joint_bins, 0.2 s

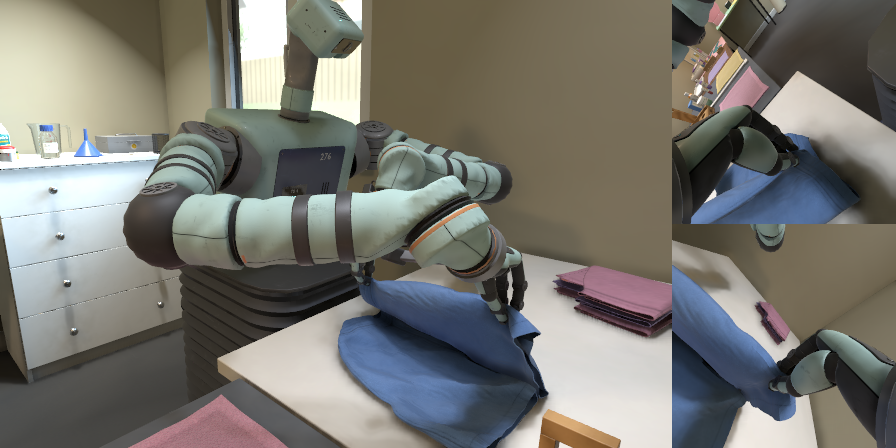R joints 77 57 -52 81 140 -66 -42, 611 -117 136, 11 32 -94, 10 94 33, 0, tips 11 31 105, 18 41 105, 4 42 106. L joints 87 30 -64 119 99 -85 37, 353 -79 100, 1 12 -99, 2 99 12, 0, tips 11 -31 105, 18 -42 105, 4 -41 105. Torso joints 150. Base. Camera 800 -628 366, -66 71 -23, 73 69 1

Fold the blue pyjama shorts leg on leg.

118 131 135 122 139 119 115 0 128 128 128 128 128 128 128 128 128 136 116 121 115 131 123 132 0 128 128 128 128 128 128 128 128 128 128 128 128 128
